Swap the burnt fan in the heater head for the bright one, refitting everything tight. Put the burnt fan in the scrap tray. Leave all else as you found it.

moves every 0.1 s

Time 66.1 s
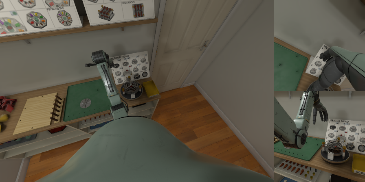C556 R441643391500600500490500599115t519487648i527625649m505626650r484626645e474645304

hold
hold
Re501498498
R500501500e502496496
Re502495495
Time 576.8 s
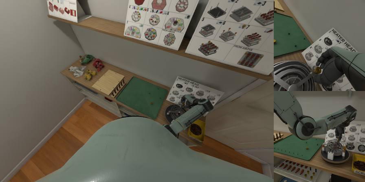C556 R616703346501600500497500600031t519531649i531581650m508581649r486549580e548654272

R500499501500462502500
R500499500500464502500
R500499500500468501500
R499499500500471501500
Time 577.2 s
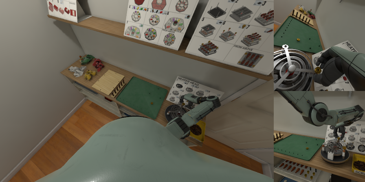C556 R616704346501600501446500584031t519531649i531581650m508581649r486549580e562641279

R499499500499474501500
R500499500499479500500
R500498500500488500500
hold
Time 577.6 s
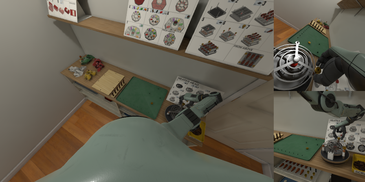C556 R615703346500600501423500564031t519531649i531581650m508581649r486549580e571628286

hold
hold
hold
Rt500502500i500499500m500499500
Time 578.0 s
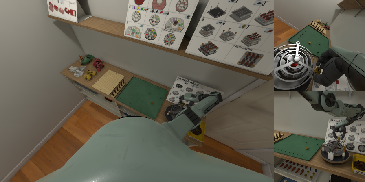C556 R616703347500600501423500564031t519531649i531581650m508581649r486549580e571628286

Rt500505500i500496500m500496500
R500500500500501500500
Rt500504500i500496500m500496500
Rt500499500i500496500m500496500
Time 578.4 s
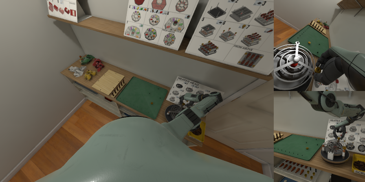C556 R616703347500600500423500564023t519535649i531577650m508577649r486549580e571628286

Ri500496500m500496501
R499500500500501500500i500496500m500496501
R499500500500503500500i500495500m500501500
R500500500500510500500t500505499i500499500m500498499r500500499
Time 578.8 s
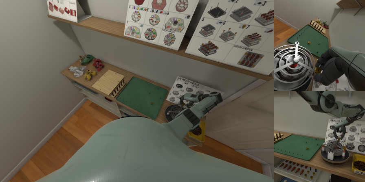C556 R615703347500600500425500566021t519533649i531572650m508574650r486549580e570630285

R501500499500519500500t501511498i499497499m500496498r500500496
R500500499500526500500t501514497i499496498m500494498
R500500500500530500500i499494497m500493497r500500496
R500501500500532500500r500500497
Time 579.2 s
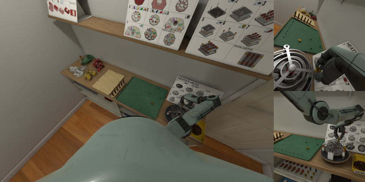C556 R616703347500600500453500588017t519537648i531572650m508574650r486549576e561643278

R499501500500535500500m499493497r500500497
R499500500500538500500t502511497r500501497
R500500500500537499500r500501497
R500500500501536499500
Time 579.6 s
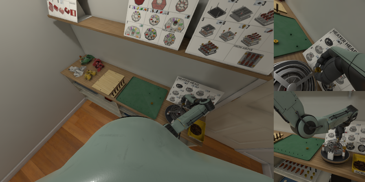C556 R616703346500600499507501600016t519538648i531572649m508573649r486550572e546655271

R500500500501535499500r500501497
R500500501500533500500
R500500501500532500500
R500500501500531499500m500495498r500501498
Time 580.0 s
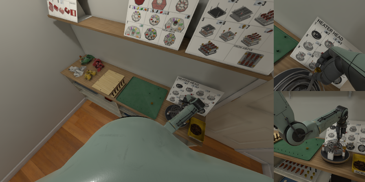C556 R616703346499600500555500584016t519538648i531572649m508572649r486551569e535661268

R500500501500530499500
R500500501499530500500
R500500501499530500500
R500500501499531499500
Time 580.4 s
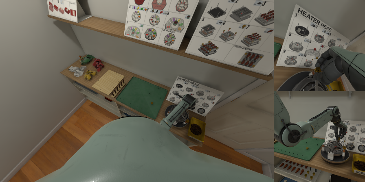C556 R616703347500600500586500550016t519538648i531572649m508572649r486551567e530662270

R500500500500531499500
R500500500500532500500
R500501500499534501500
R501501501499535500500
